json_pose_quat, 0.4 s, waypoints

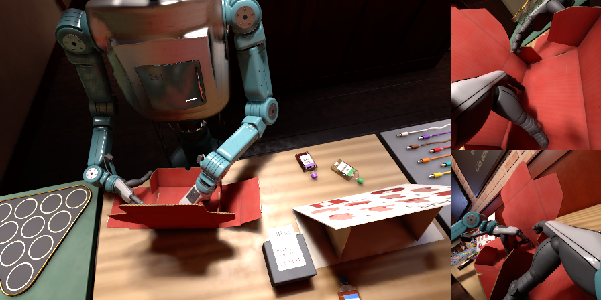R 400 -101 63, -16 95 -27, 95 22 22, 96, tips 15 -36 106, 21 130 107, 6 129 108. L 473 19 12, 3 -4 -100, -60 80 -5, 75, tips 15 18 119, 16 -101 125, 6 -44 74. Base. Camera 785 153 808, -57 0 -82, 8 100 -6
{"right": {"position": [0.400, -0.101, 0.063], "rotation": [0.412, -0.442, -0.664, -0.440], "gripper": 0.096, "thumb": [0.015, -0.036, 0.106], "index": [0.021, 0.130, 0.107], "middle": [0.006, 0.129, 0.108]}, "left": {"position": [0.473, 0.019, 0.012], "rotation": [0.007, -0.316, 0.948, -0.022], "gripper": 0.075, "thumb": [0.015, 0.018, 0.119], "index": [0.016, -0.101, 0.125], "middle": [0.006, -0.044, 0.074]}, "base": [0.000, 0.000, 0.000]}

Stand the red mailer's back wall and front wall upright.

{"right": {"position": [0.397, -0.095, 0.045], "rotation": [0.339, -0.450, -0.690, -0.455], "thumb": [0.014, -0.036, 0.107], "middle": [0.002, 0.125, 0.111]}, "left": {"position": [0.469, 0.023, -0.004], "rotation": [-0.001, -0.316, 0.949, 0.000], "gripper": 0.060, "thumb": [0.015, 0.016, 0.119], "index": [0.017, -0.090, 0.128], "middle": [0.006, -0.044, 0.073]}}
